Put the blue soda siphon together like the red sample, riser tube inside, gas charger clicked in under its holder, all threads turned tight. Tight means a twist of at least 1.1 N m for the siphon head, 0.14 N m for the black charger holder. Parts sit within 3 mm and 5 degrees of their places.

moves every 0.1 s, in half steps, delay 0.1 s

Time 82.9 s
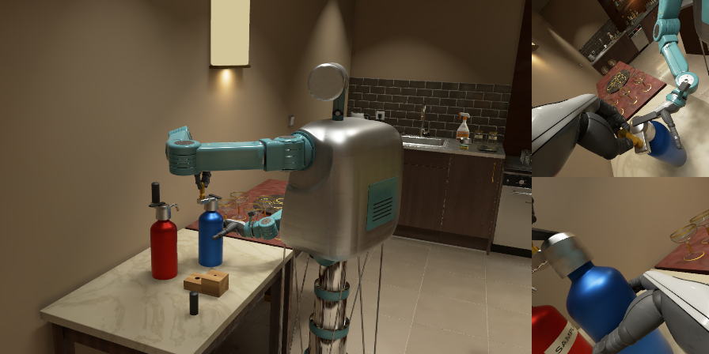C515 R454671683411524461460500592090t516493624i522599626m505598625e564634710 L446620675502600503461503408011t516467624i524440626m506441625e446574582

Lt500501500i500497500m500498500
Lt500502500i500497500m500497500
Lt500508500i500493500m500491500
Lt500507500m500490500
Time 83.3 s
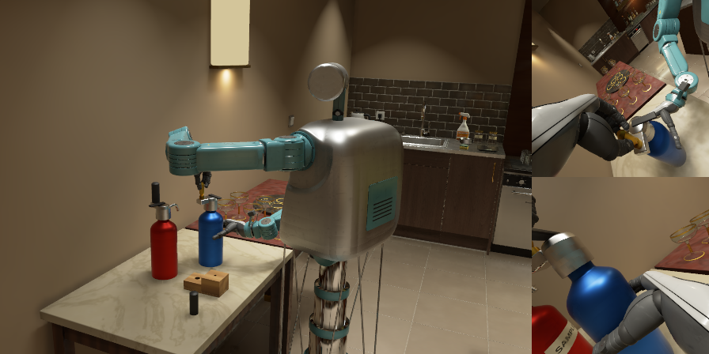C515 R454671683411524461460500592090t516494624i521600626m504598625e564634710 L446621674502600503461503408017t515469624i525436625m506438625e446575582

L500500500i499497500m500495500
Lt500501500i499499500
hold
L500494500t500502500i500498500m501498500
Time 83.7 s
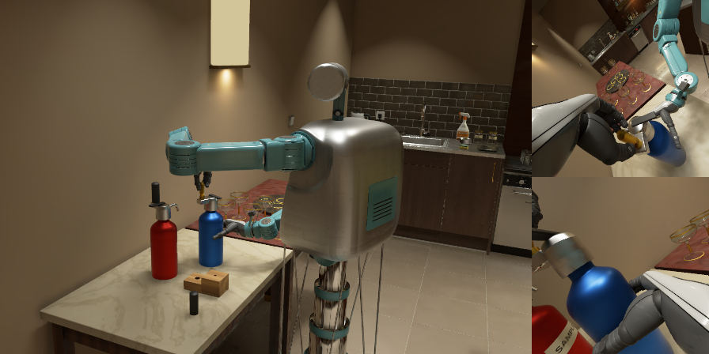C515 R454671683411524461460500592090t516494624i521600626m504598625e564634710 L446621674502600502461503408028t515475624i524432625m506431625e446575582

L500470500t500508500i500492500m501492500
L499448496499502498500
Rm501482500 L497452471495514497500
L495474445489526493500
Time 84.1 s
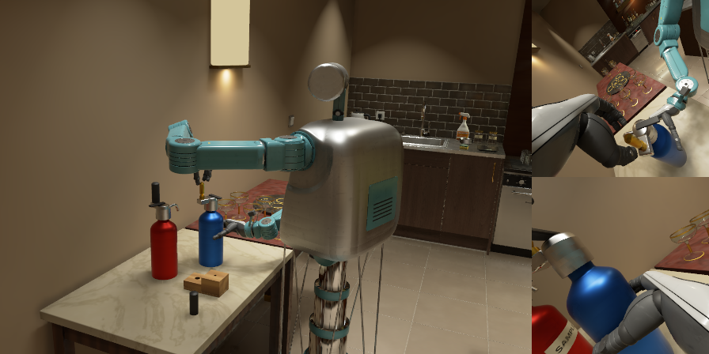C515 R455671683411524461460500592090t516494624i521600626m504598625e564634710 L446614673502600502459503409042t515481624i524425626m507424625e446573582

L489498429484532490500
L491516425483534488500
L493530424484536490500
L494540420487536490500e505506481
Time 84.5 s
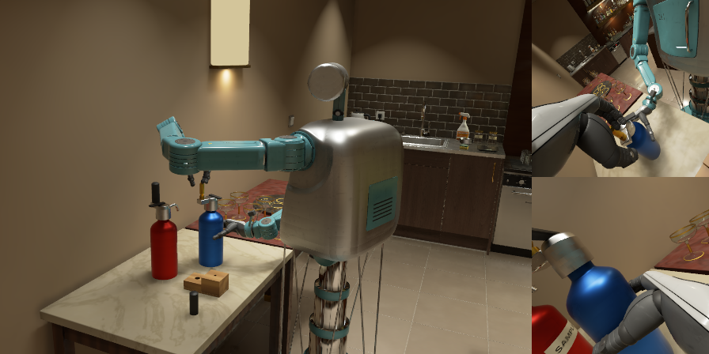C515 R454671683411524461460500592090t516494624i522600626m505598626e564634710 L445614658508599491440497420044t515483624i524424626m507423625e447573580

L493554415488532492500
L493566415491528492500
L496576418492524493500
L498582424497520497500
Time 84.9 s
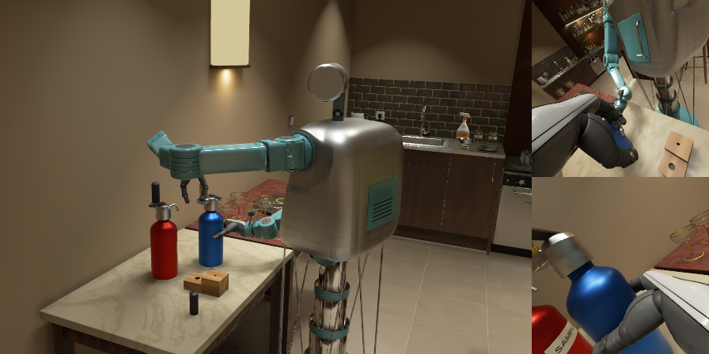C515 R454671683411524461460500592090t516494624i522600626m505598626e564634710 L444626641511598482423497436044t515483624i524424626m507423625e448575575

L499588429500514497500
L500590430502512499500
L500588430503512500500
L504584428507512502500
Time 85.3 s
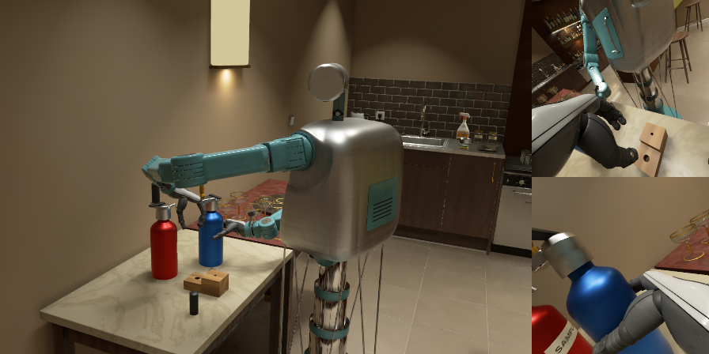C515 R454671683411524461460500592090t516494624i522600626m505598626e564634710 L444644625511598481417498445044t515483624i524424626m507423625e451580567

L506580421510512502500
L511572414511514504500
L516562408513514507500
L520554404516516507500
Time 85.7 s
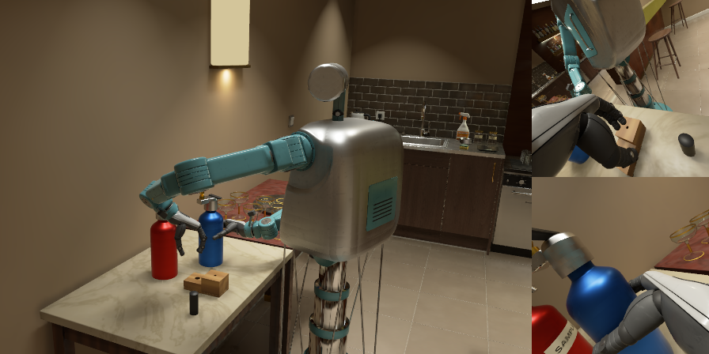C515 R454671683411524461460500592090t516494624i522600626m505598626e564634710 L446660609507599487412500453044t515483624i524424626m507423625e456582559

L522548406519516508500
Rt497537501m499482499 L521548414516514507500
L514554437512510506500
L506556467
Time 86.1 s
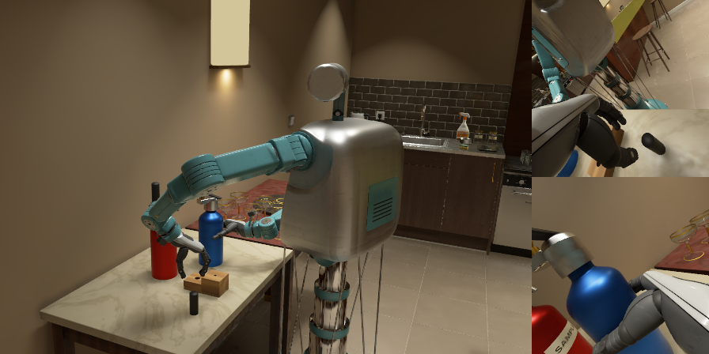C515 R454671683411524461460500592090t516494624i522600626m505598626e564634710 L450671591501600498408500462044t515483624i524424626m507423625e463579548

L503538487504502502500
L500516497
L500502500
hold
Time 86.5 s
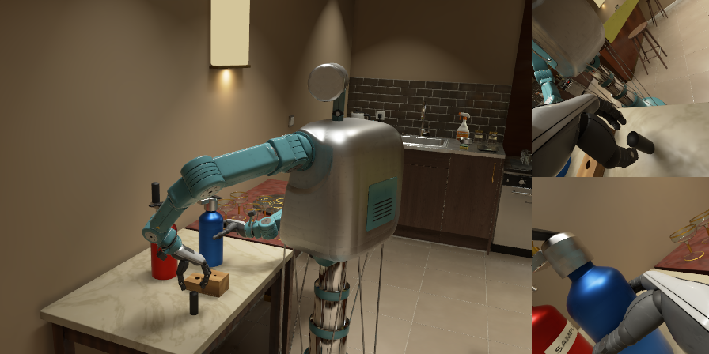C515 R454671683411524461460500592090t516494624i521600626m504598626e564634710 L450677588500600501407500463044t515483624i524424626m507423625e463580549

hold
hold
L500524500497500500500
L500548500
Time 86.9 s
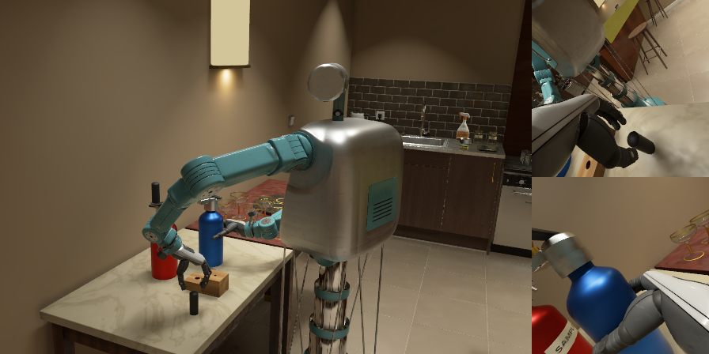C515 R455671683411524461460500592090t516494624i521600626m504598626e564634710 L450677588500600501407500463044t515483624i524424626m507423625e463580549

L500554500
L500544500e484520525
L500526500
hold
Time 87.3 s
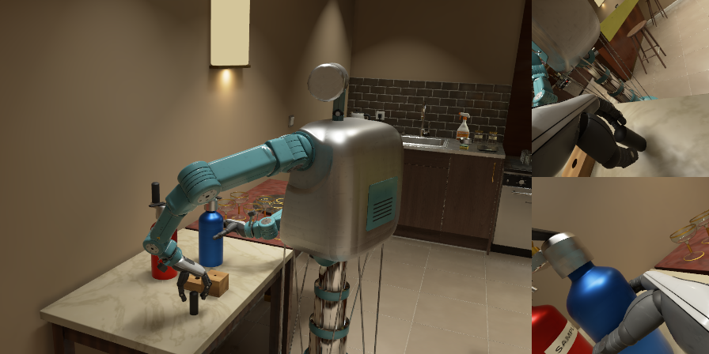C515 R455671683411524461460500592090t516493624i521600626m504598626e564634710 L450688588500600500407500463044t515483624i524424626m507423625e460585553

hold
hold
L500500500500502500500t500498500i500502500m500503500
Lt500494499i500503499m500503499
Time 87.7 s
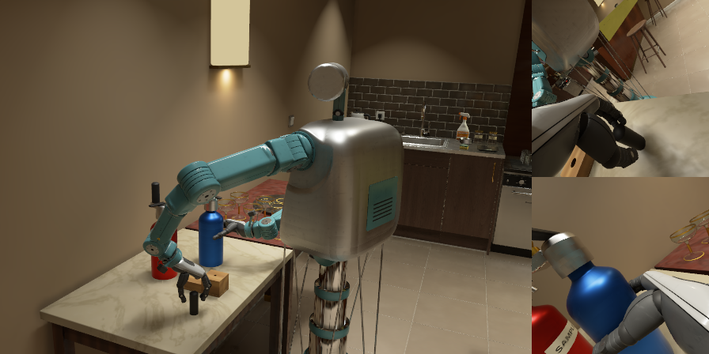C515 R455671683411524461460500592090t516493624i521600626m504598626e564634710 L450688588500600500407500463044t515482624i524424626m507423625e460585554

Lt500498500i500502500m500502500
Rt496537502i499478503 Lt500494500i500507500m500506500
Lt500491500i500510500m500511500
Lt501486497i499506499m499506498
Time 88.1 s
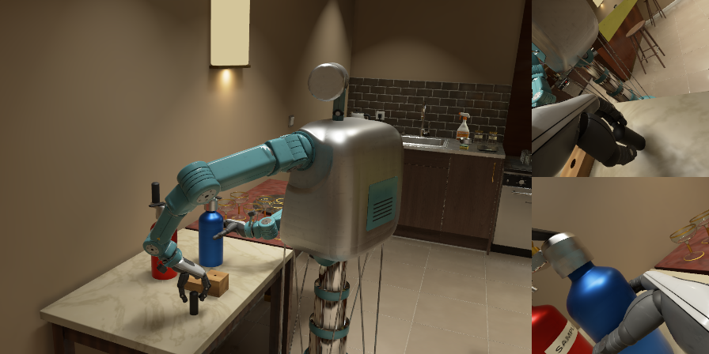C515 R455671683411524461460500592091t516493624i521600626m504598626e564634710 L450688588500600500407500464033t515477624i524430625m507429625e460585554

Lt500501500i500501500m500501500
Lt500501500i500501500m500501500
Lt501487497i499510498m500509498
Lt503470489i498516495m499515494
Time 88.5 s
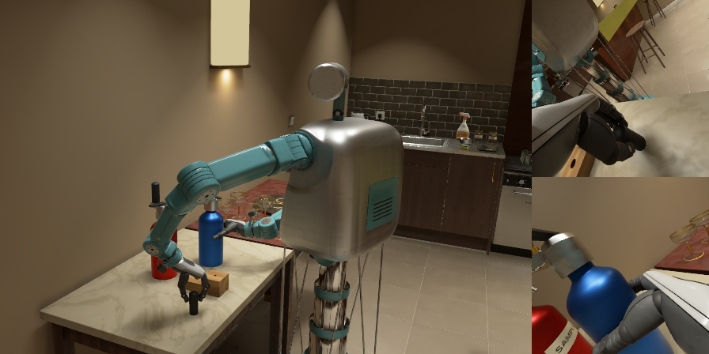C515 R455671683411524461460500592091t516493624i521600626m504598626e564634710 L450688588500600500407500464024t515473624i524433625m507434625e460585554

Lt504464484i498518493m499517492
Lt503467486i498517494m499515493
Lt503469486
Lt502471488i497516495m500514494
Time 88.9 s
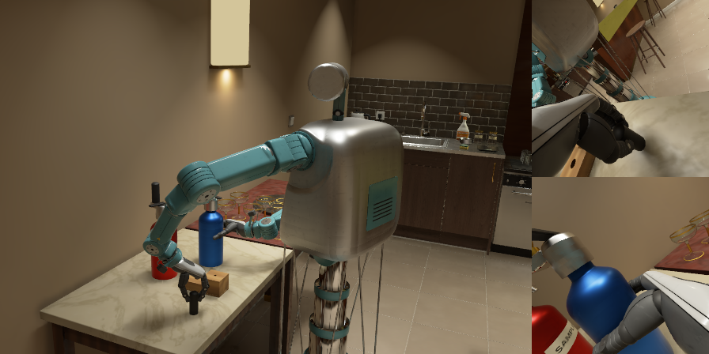C515 R455671683411524461460500592091t516493624i521600626m504598626e564634710 L450688588500600500407500464019t516470623i524435625m506436624e460585554

Lt502475491i498514496m500513496
Lt501479492i498513496m500511496
Lt501481494i498511497m499510497
L498486501t501486496i498508498m500507497
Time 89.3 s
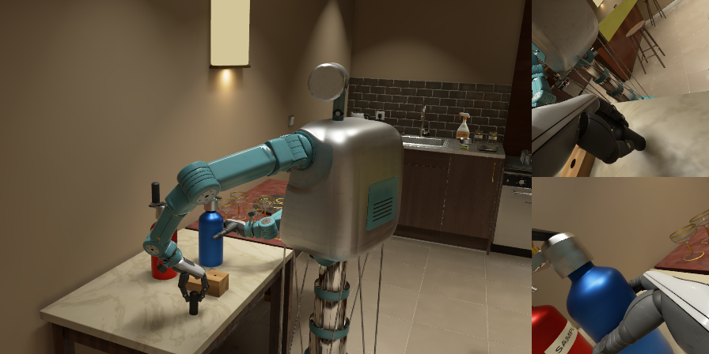C515 R455671683411524461460500592091t516493624i521600626m504598626e564634710 L450688588500600500407500464019t516470623i524435625m506436625e460585554

L498460504t500487497
L494440518500498500500t500488497i499507498m500506498
L484436541500494500500t500488497m500505498
L476438566500492500500i499506498
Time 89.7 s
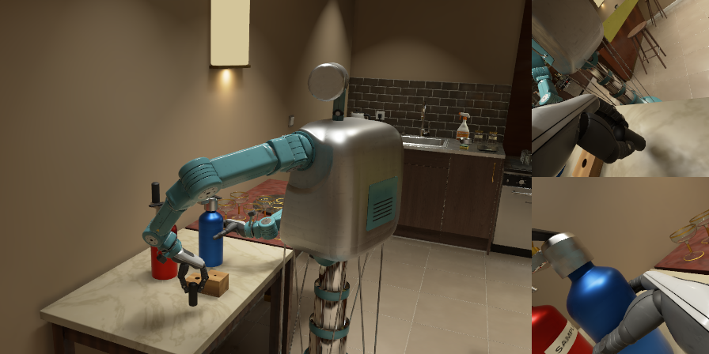C515 R455671683411524461460500592091t516493624i521600626m504598626e564634710 L450679590500600500407500463021t515471624i524435625m506436625e461582552

L470440583500492500500
L467442593500490500500
L466444594500488500500t501486496i499507498m500506498
L468444595500484500500t501485496
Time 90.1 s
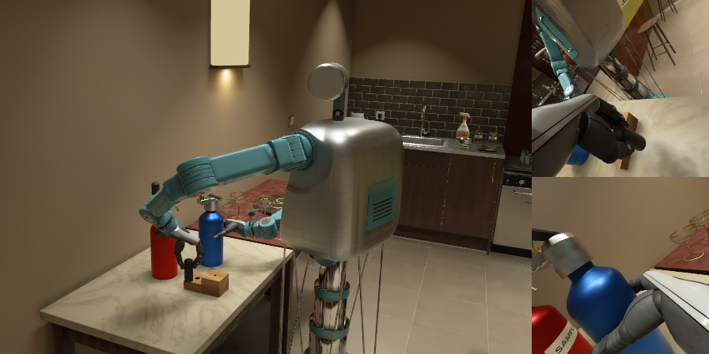C515 R455671683411524461460500592091t516493624i521600626m504598626e564634710 L443667607499600500410499457021t515471624i524435625m507436625e459581555

L477440596502480499500
L486436594502476499500m499507497
L496432591500470500500
L504428584500466500500
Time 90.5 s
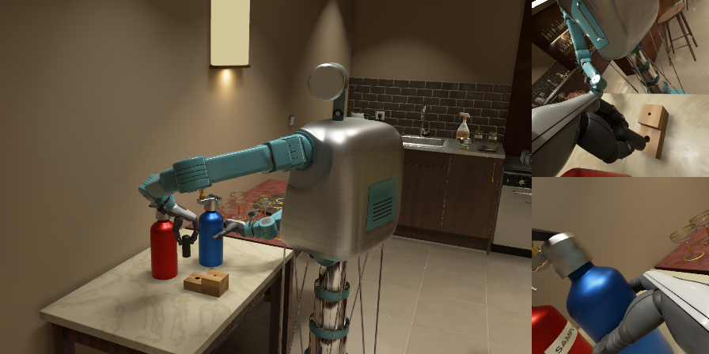C515 R454671683411524461460500592091t516493624i521600626m504598626e564634710 L439654627500600500417500444020t515471624i524435625m506436625e454582562

Rt496536502m500482500 L511428578500462500500
L515426570500460500500e495474504
L519420565502460499500e497476503
L518412560502460499500e497476503
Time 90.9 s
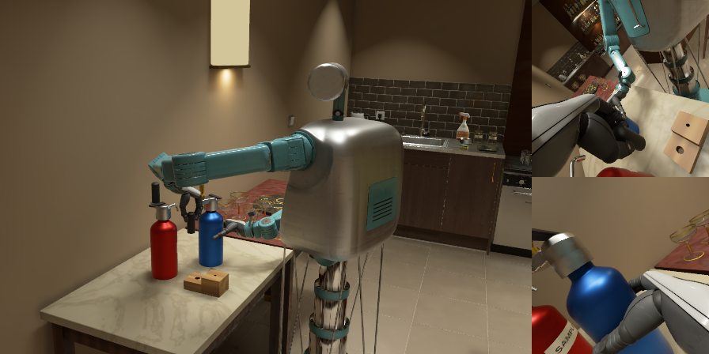C515 R454671683411524461460500592091t516493624i521600626m504598626e564634710 L441638643500600499436499423020t515471624i524435625m506436625e453578564

L515408557500460500500
L513402554500460500500
L513400551502460499500
L513400551502462499500t502485495i498508498
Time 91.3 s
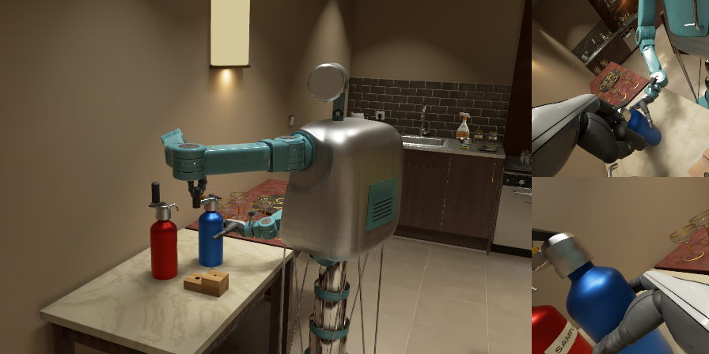C515 R454671683411524461460500592091t516493624i522600626m505598626e564634710 L444619655500600499460499408020t515471624i524435625m506436625e452573566

L511402552500464500500
L508416561500472500500
L505440570500480500500t501484495i499509497m500507497
L501476566500488500500t501482494i499510497m500508497
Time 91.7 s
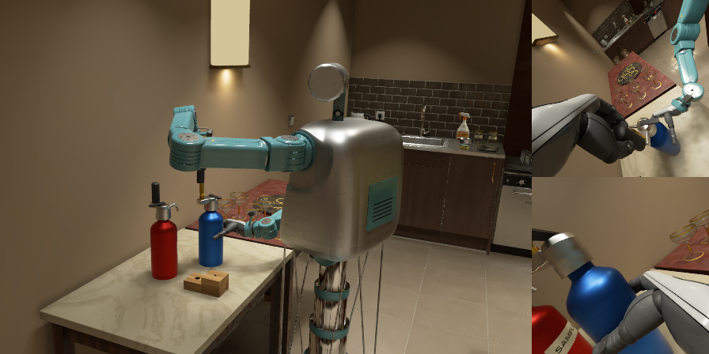C515 R454671683411524461460500592091t516493624i522600626m505598626e564634710 L446600666500600500481500402020t516471624i523435625m506436625e449568573

L499514547e492492538
L499530524502500499500t501481494i498510497
hold
L498506501
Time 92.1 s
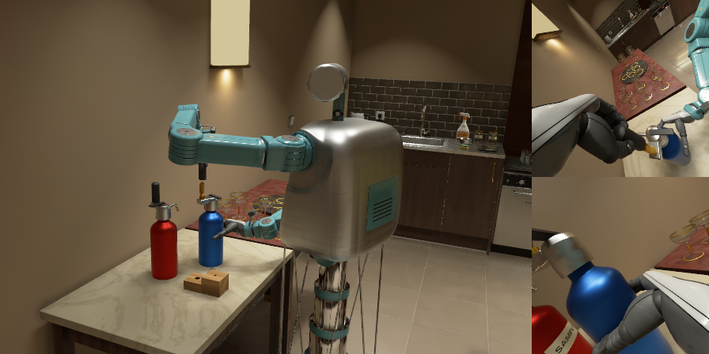C515 R454671683411524461460500592091t516493624i522600626m505598626e564634710 L446602675500600500485500401020t516471624i523435625m506436625e447566581

hold
hold
L496514498505500496500
L493530495508500494500
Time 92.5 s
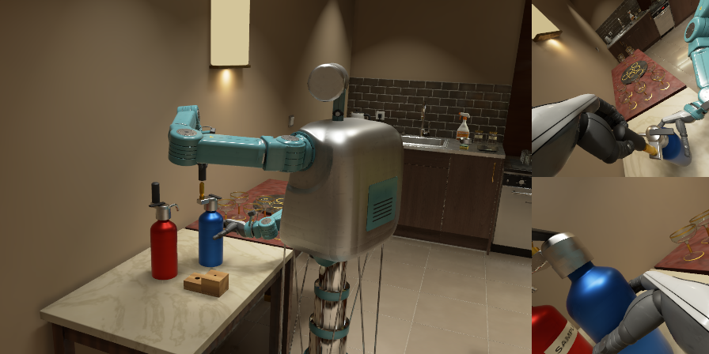C515 R454671683411524461460500592091t516493624i522600626m505598626e564634710 L446602675500600500484500401020t516471624i523435625m506436625e447566581

L493544495t500482494i499510497
L499548498
L501548502
L500544500
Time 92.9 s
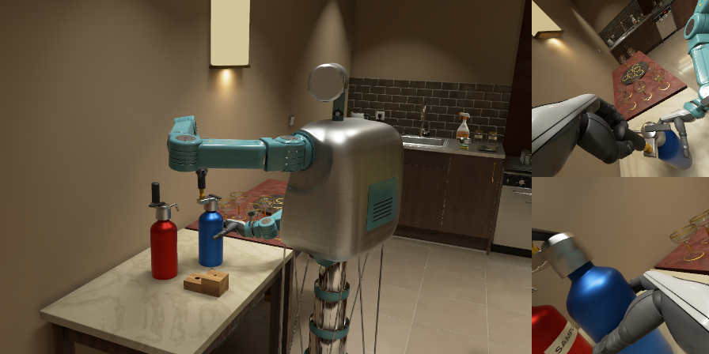C515 R454671683411524461460500592091t516493624i522600626m505598626e564634710 L445611674503600503485504401020t515471624i524435625m506436625e447570579

L500534500
L500524500
L500518500
L500514500
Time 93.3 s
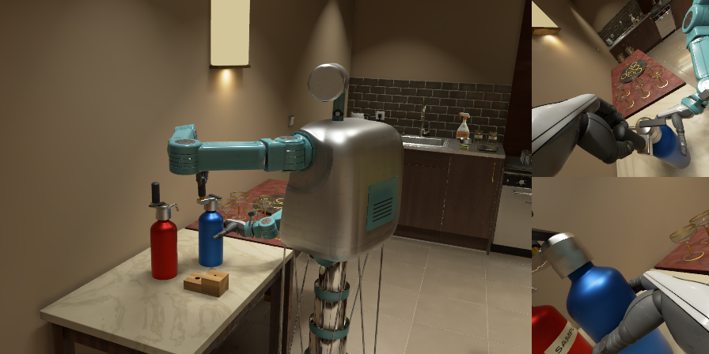C515 R454671683411524461460500592091t516493624i522600626m505598626e564634710 L445618674503600503485504401020t515470624i524435625m506436625e447573578

L500508500
hold
L497502500
hold
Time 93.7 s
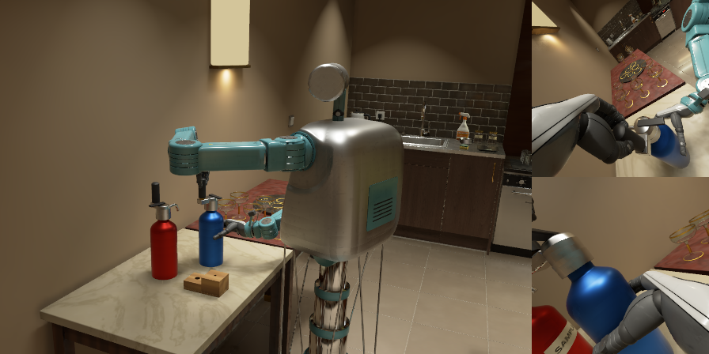C515 R455671683411524461460500592091t516493624i522600626m505598626e565634710 L446619675503600504484504401020t515470624i524435625m506436625e447573578

hold
L498502501497500503500
L500502503492506506500
L500502503494538505500
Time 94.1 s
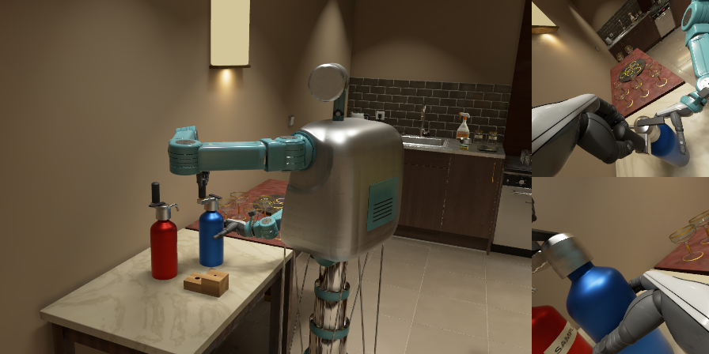C515 R455671683411524461460500592091t516493624i522600626m505598626e565634710 L446619675501600502484502401020t515470624i524435625m506436625e447573579

L496502501497576503500
L494502499500596500500e490508564
L496502501500602500500
L498502501500602500500
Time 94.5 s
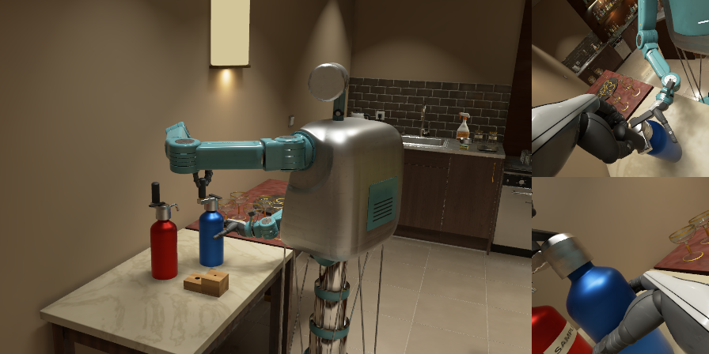C515 R455671683411524461460500592091t516493624i522600626m505598626e565634710 L446619675500600500437500422020t516470624i524435625m506436625e445574588

L498502501499602498500t500487497i499508498m500506498
L497502500499602498500t500496499i500503499m500502499e507496605
L497502500500586500500t500501500i500499500m500499500
L497502500498514501500t500501500i500499500m500499500
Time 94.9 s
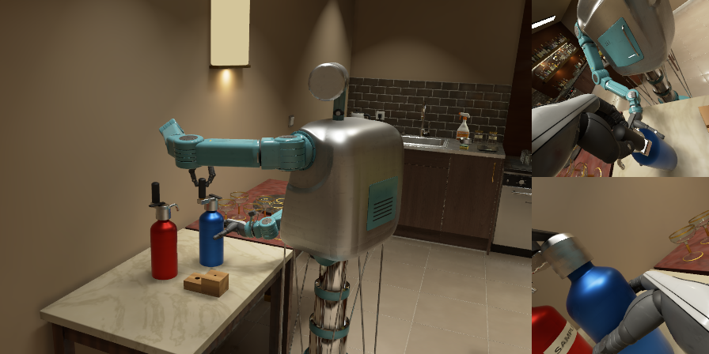C515 R455671683411524461460500592091t516493624i522600626m505598626e565634710 L446619675501600500401501484021t516471624i524434625m506435625e445575608

L497502500498438501500t500502500i500498500m500499500
Rt497535502i499479503m500481500 L496502495498394501500t500502500m500498500e490500395
L496502495501384502500i499499500
L497500500503382500500
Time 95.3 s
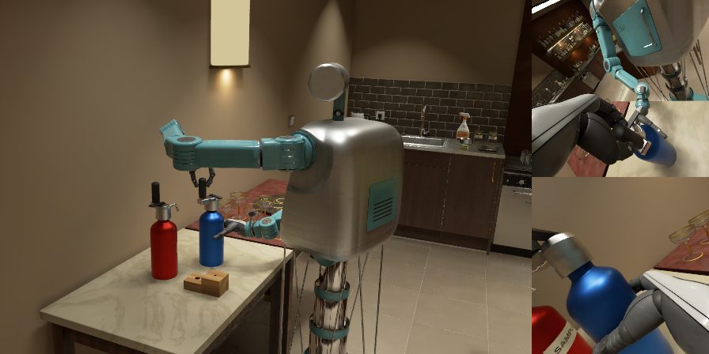C515 R455671683411524461460500592091t516493624i522600626m505598626e565634710 L446619675499600499416499445027t516473624i524431625m506431625e445575601

L500498500503384500500e511484402
L500498500502392499500m500502499
L501498502504400499500m500501500
L501500502504406499500i500501499
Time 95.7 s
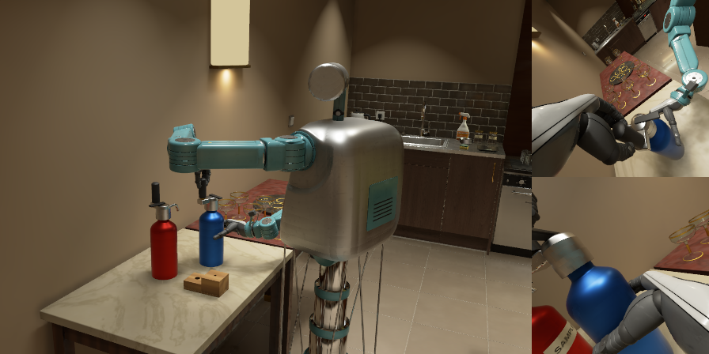C515 R455671683411524461460500592091t516493624i522600626m505597627e565634710 L446619674499600498480498402027t516473624i524430626m506432625e446573583

L503498500503410500500
L501498502502408499500t500501500m500499500
L500500503502400499500
L500500503500394500500t500501500i500500501
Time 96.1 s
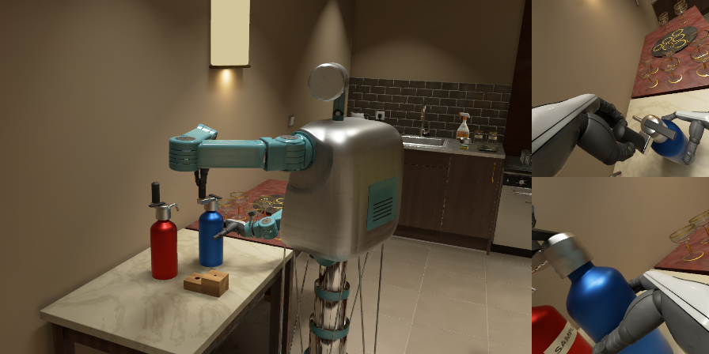C515 R455671683411524461460500592090t516493624i522600626m505597627e565634710 L446619675500600499544499410027t516474624i524431625m506432625e447571580

L500500503501388502500t500501500m500499500
L500500503501386502500t500500501m500502500e492494602
L500500503500384500500t500497501i500505500m500504500
L498498501498394501500t500496500i500506499m500504500e505486601
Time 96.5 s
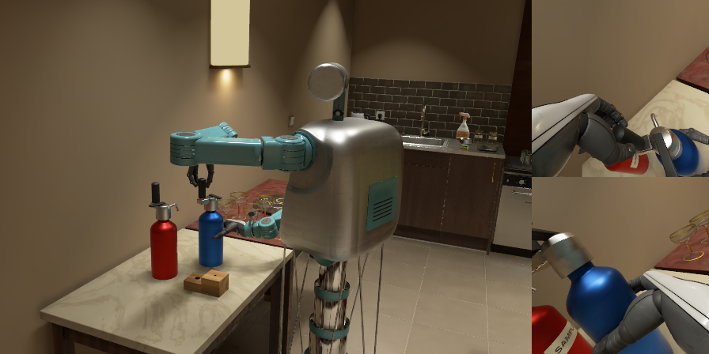C515 R455671683411524461460500592090t516493624i522600626m505597627e564634710 L446619675500600500595500469028t515475624i524431626m506432625e445571595

L500500500498468501500i500502499m501500500
L500500500498552501500t501488496i499504498m500504498
L500502497499602498500t502479493i499507497m500508496
L497500497499614498500t502473490i498512497m499512495
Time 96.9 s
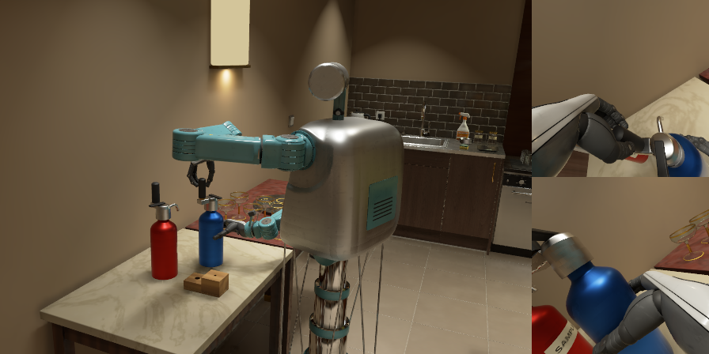C515 R455671683411524461460500592090t516493624i522600626m505597627e564633709 L446619675500600500596500474021t517472624i523436624m506435625e445569602

L496500498500614500500t501470488i498514496m499514494e508502396
L496500498502612499500m499515494
L494500499502606499500i498514495
L493500501502598499500t500473490i498513496m500513495
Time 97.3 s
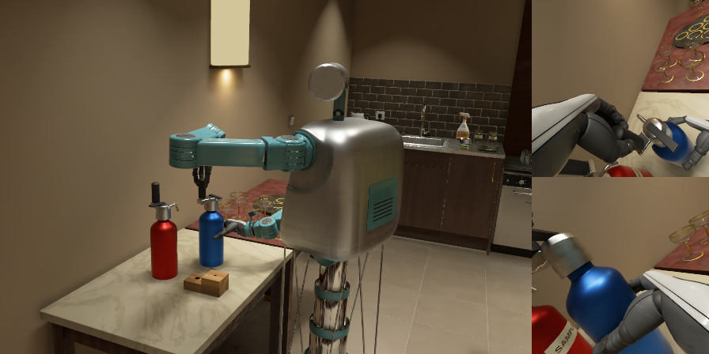C515 R455671683411524461460500592090t516493624i522600626m505597627e565634710 L447619675500600499548499412019t518470624i523437624m505435624e446570583

L493500501502594499500t499477492i499511497m501512496
L493500501502592499500t498479493i499510497m501510496
L493500501502592499500t497482494i499509497m500509497
L494500502502600499500t497485495i499507498m499507497
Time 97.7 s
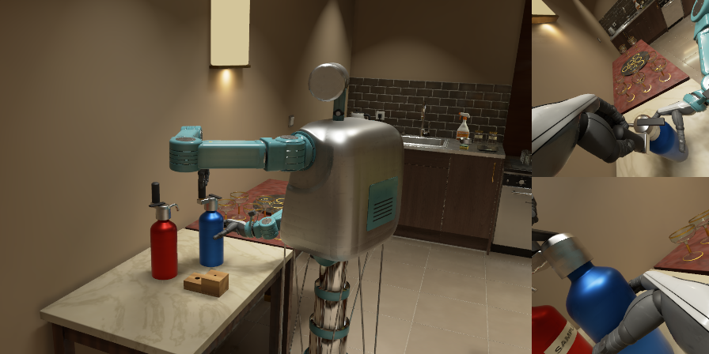C515 R455671683411524461460500592090t516493624i522600626m505597627e565634710 L446619675500600499484499401019t517470624i524437625m507435625e447572580

L494500502502610499500t497486496i499506498
L495500504502614499500t497487496
L495500504502616499500t497489497i499505499m500506498
L498500504499616498500t499495499i500502500m500503500e504498620
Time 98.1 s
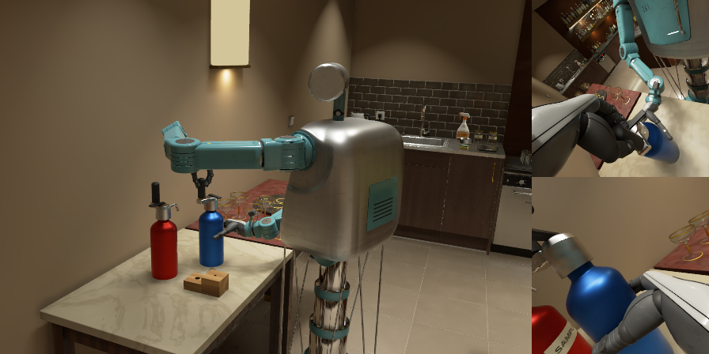C515 R455671683411524461460500592090t517493624i522600626m505597627e565634710 L446619674499600500420499440020t516470624i524437625m506435625e445575593

L498500504499610498500t501500500i500499500m501500500
L498500504500542500500t500501500m500499500
L497502503500456500500t500502500i500499500m500499500
L496502498500402500500t499502500i500499500m500498500e491498402
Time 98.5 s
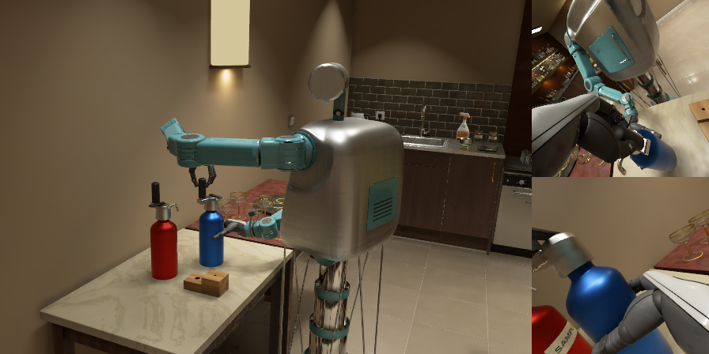C515 R455671683411524461460501592090t517493624i522599626m505597627e565634710 L446619675499600499401499484023t518472624i524434625m506433625e446575611

L497500500502386499500t499502500i500499500
L500498503503384500500i499499499
L500500503502386499500t500501500
L498498501503420497500m500501500
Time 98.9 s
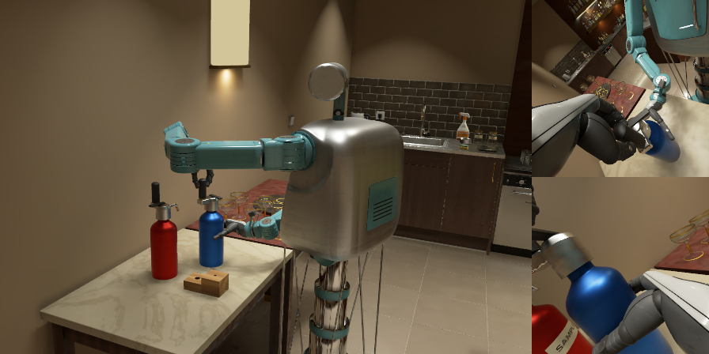C515 R455671682411524461460500592091t516492624i522599626m505597627e565634710 L446620675499600498442498419027t517474624i524432625m506431625e445575591

Li500501500
L500500503502492499500t499501500i500500501m500500499
Lm500499500
hold
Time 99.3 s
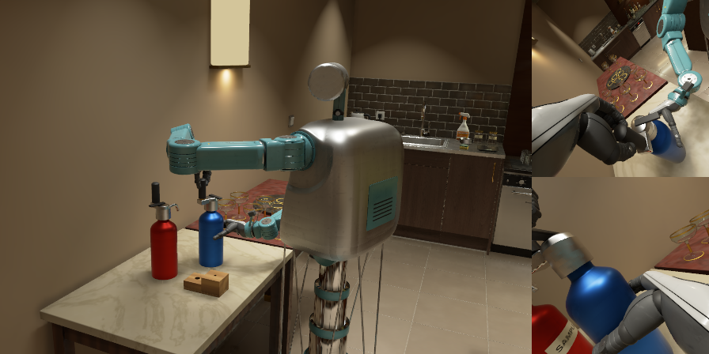C515 R455671682411524461460500591090t516493624i522599626m505597627e564634710 L446619675500600500465500406028t516475624i524432625m506432625e446574583

L500500500
L502500499
L502502496500488500500e503490485
L500502497500454500500
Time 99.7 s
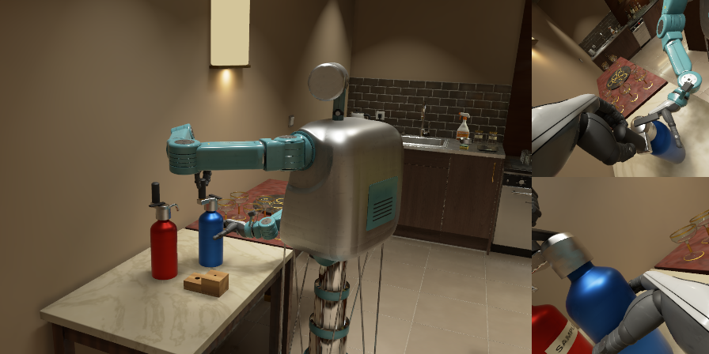C515 R455671682411524461460500592090t516493624i522599626m505597627e564634709 L446619675500600500465500406029t516475624i524432625m506431625e446574583

L500500500500424500500
L503500500500410500500i500499500
L503498500500408500500
L501500502500404500500
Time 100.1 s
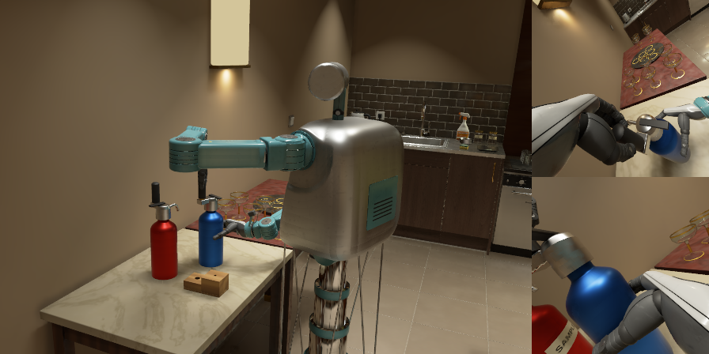C515 R455671683411524461460500592090t516493624i522599626m505597627e564633709 L446620674500600499517499401029t516475624i524432625m506431625e447571578

L500500503501398502500t499501500
L498500504501392502500
L498498504501388502500
L500498503500386500500t500496500i500504500m500504500e493496606
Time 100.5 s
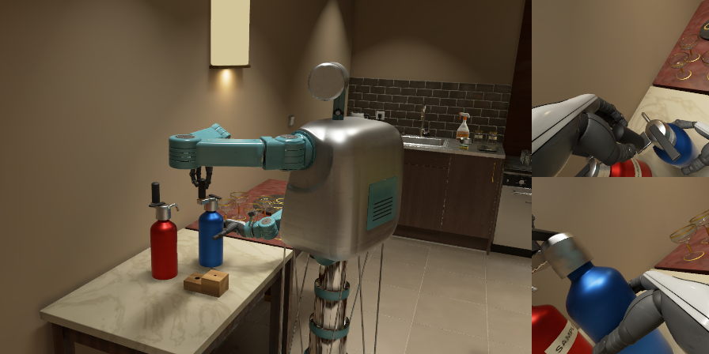C515 R455671683411524461460500592090t516493624i522599626m505597627e564633709 L446620674500600500579500438030t515476624i524431625m506431625e446571586

L500500503500384500500i500505500m500505500e499488611
L498500501498412501500t500496500e506462590
L500500500498492501500t500496499m500502499e503460510
L500500497499570498500t502484496i499507498m500507497e496486434
